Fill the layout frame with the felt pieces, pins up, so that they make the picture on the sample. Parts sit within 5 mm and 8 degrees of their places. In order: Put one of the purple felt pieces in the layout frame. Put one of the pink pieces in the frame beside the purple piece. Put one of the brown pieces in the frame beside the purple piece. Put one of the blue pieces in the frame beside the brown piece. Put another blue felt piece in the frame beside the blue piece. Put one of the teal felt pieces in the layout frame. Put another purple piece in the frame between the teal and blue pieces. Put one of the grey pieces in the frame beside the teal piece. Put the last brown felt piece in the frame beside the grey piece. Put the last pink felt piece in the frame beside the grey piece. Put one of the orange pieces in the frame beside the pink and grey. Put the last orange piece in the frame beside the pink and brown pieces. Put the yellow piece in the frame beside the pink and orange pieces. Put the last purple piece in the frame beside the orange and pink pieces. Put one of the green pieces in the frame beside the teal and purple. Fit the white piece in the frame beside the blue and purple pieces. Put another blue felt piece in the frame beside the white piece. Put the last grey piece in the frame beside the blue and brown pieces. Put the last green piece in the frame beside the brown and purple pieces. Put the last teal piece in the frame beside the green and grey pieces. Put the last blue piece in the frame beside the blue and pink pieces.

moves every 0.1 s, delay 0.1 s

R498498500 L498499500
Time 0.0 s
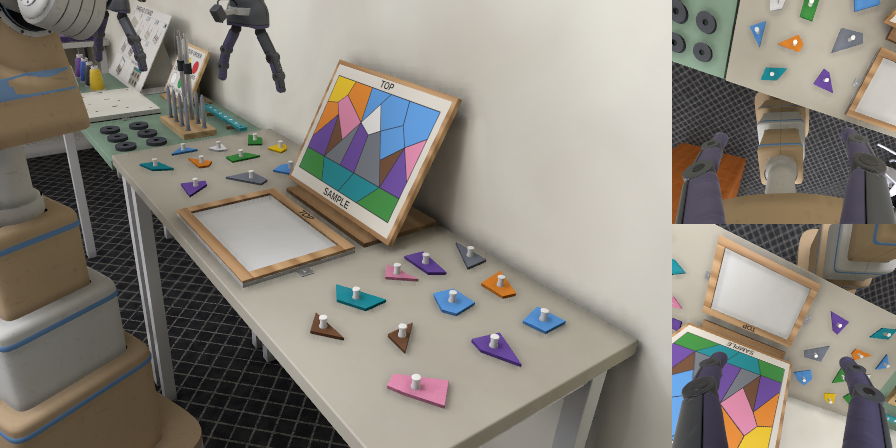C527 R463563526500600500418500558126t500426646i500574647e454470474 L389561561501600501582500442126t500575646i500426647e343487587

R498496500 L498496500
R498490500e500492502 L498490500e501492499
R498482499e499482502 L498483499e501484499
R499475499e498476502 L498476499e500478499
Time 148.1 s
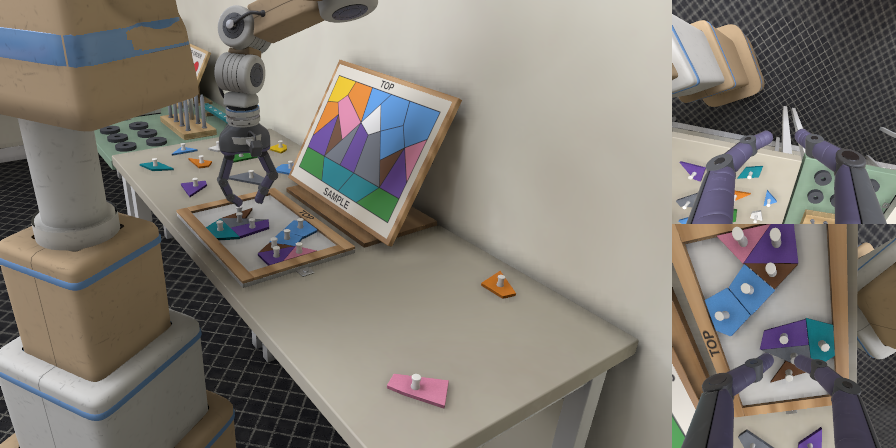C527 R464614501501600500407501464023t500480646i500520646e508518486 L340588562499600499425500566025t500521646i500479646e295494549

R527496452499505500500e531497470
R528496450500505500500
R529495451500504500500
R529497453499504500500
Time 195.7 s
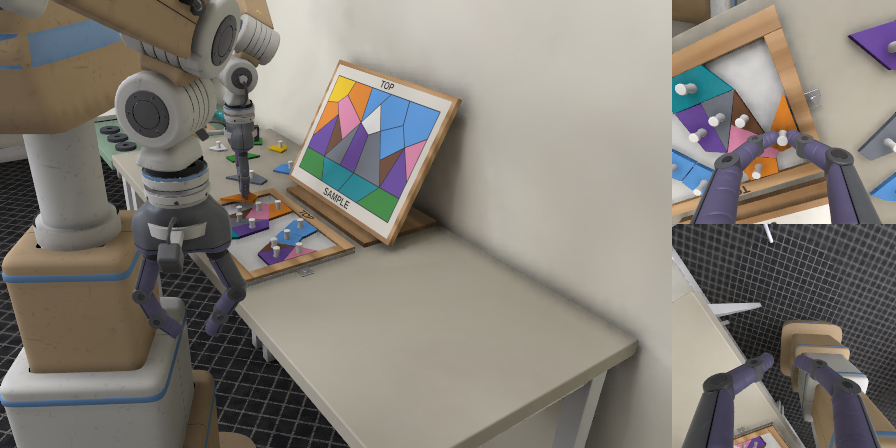C527 R467593375500600500400500492023t500480646i500520646e458497329 L457619526499600499475500597006t500510646i500487646e452522573

L499502499
L499501500
L499500500
L499500500
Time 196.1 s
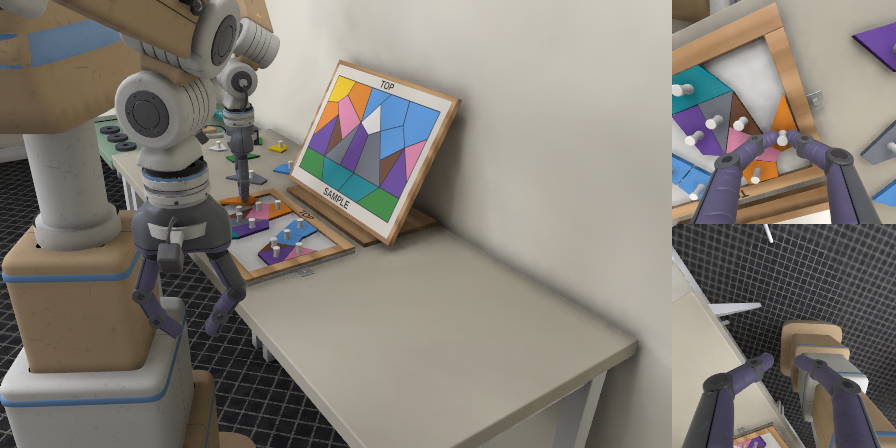C527 R467593375500600500400500492023t500480646i500520646e458497329 L457620526499600499474500597006t500510646i500487646e452523572

hold
hold
hold
L499499501
L499501502500501500500
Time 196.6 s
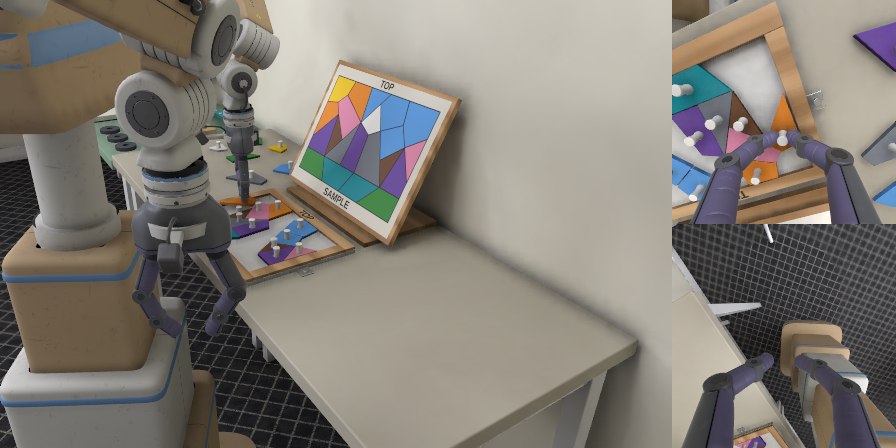C527 R467593375500600500400500492023t500480646i500520646e458497329 L457621526499600499474500597006t500510646i500487646e452523572

L499503502
L499503501
L499503500
L499502501
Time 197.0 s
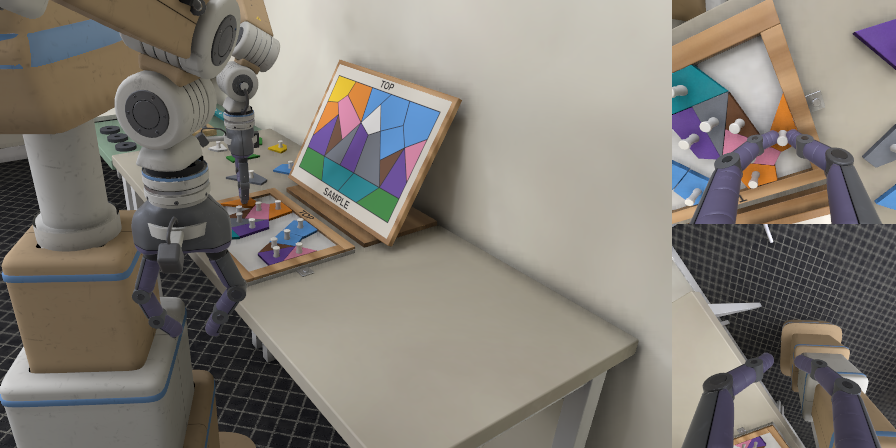C527 R467593375500600500400500492023t500480646i500520646e458497329 L457622527499600499475500597006t500510646i500487646e452524572

L499501501
hold
L499500501
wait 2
Lt500499499i500502499
Lt500501500i500501500
Lt500502500i500498500
L499500501t500504500i500496500
Lt500510500i500492500
